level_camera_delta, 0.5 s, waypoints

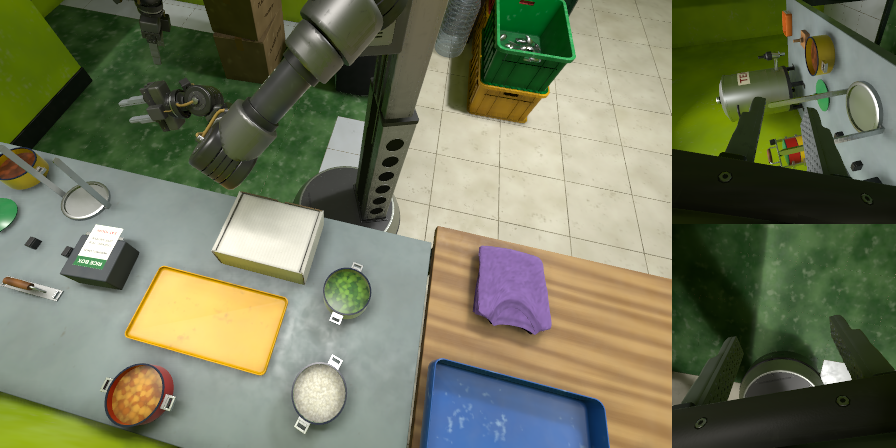R -534 664 945, -24 97 -3, -14 0 99, 80. L -513 624 644, -98 20 1, 19 93 -33, 34. Base. Camera 850, 2 89 46, 100 -3 0

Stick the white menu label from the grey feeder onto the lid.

R500500499 L497516389532452467500 B500500500
